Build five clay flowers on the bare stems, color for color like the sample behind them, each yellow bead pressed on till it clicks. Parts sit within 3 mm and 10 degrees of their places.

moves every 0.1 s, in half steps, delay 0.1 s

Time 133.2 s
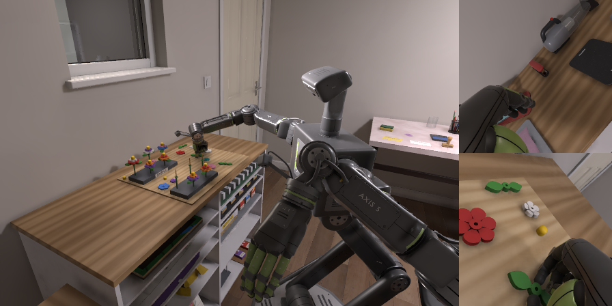C523 R458654605501600501510499600004t517532607i518560608m506543574r490540566l478539560e530586585 L518596347500600500571500570096t515512623i521394624m504394625r487393622l472396602e594587333

Rt500501499i500498499m500501499r500500499l501501499
Rt501502498i501497498m500500497r500500497l501501497
Rt501504498i501496499
Rm500500497r500500497l500500497
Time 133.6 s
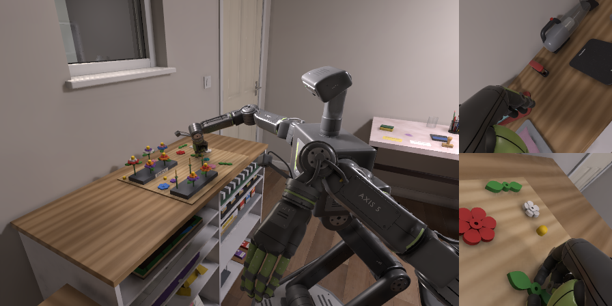C523 R458655605501600501510499600003t518533606i519559607m506543572r491540563l479540557e530587585 L518596347500600500571500570096t515512623i521394624m504394625r487393622l472396602e594587333

Rm500500497r500500497
Ri500496499m500500497l500500498
R501500499t500503499m500500497r499500497l500501498
R501492499m500500497l500501498
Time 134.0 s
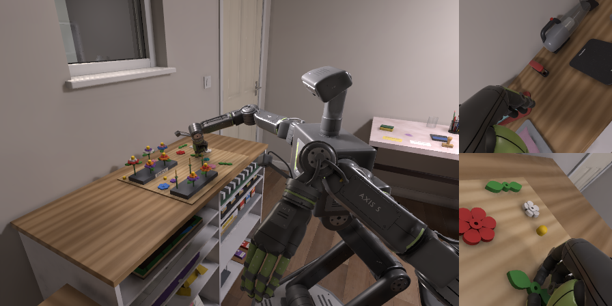C523 R458655605501600501509499600002t518534606i518559607m506543568r491540561l479540555e530587585 L518596347500600500571500570096t515512623i521394624m504394625r487393622l472396602e594587333

R501480496500498500500
R501464482500492500500t500502499m500501498r500501499l500501498
R502450463500484500500t500501500i501498499m500501500r500502499l500500499
R501442441500476500500r500501500l501500501e513474507
